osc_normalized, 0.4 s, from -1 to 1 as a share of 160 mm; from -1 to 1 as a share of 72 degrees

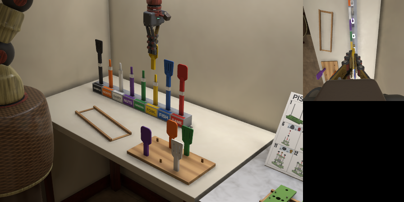R 667 -233 323, -1 1 -100, 100 -1 -1, 3. Base. Camera -670 -1440 889, 67 61 -42, 67 -74 0

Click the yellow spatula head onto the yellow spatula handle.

[0.009, -0.036, -0.039, 0.000, 0.000, 0.000, 1.00, 0.000, 0.000, 0.000]
